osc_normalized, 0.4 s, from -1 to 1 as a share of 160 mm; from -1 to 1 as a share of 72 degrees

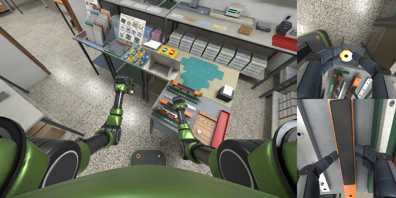R 546 -256 36, -2 0 -100, -86 51 1, 30, tips 0 -24 144, 12 23 147, -12 23 146. L 627 154 183, 0 0 -100, 93 -36 0, 18, tips 0 20 145, 12 -15 146, -12 -17 146. Base. Camera 102 0 961, 50 0 -87, 1 -100 0

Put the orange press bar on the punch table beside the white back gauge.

[0.001, 0.001, -0.061, 0.000, 0.000, 0.000, 0.77, 0.000, 0.000, 0.000, 0.000, 0.000, 0.000, 0.000, 0.000, 0.000, 0.000, 0.000, 0.000, 0.000, 0.000, 0.000, 0.95, 0.000, 0.000, 0.000, 0.000, 0.000, 0.000, 0.000, 0.000, 0.000, 0.000, 0.000, 0.000]
